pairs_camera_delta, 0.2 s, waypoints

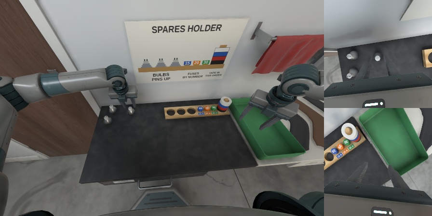R 409 63 566, 9 55 83, 79 47 -39, 78. L -191 -16 730, -2 42 91, 100 -6 5, 46. Base. Head -4 50. Camera 1422, 0 -64 -77

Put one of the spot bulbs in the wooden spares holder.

R: position x=+0 y=+0 z=+0 rotation rx=+0.0 ry=-0.2 rz=-0.2 | L: position x=-2 y=+0 z=+0 | base forward=+0 left=+0 turn_left=+0.0
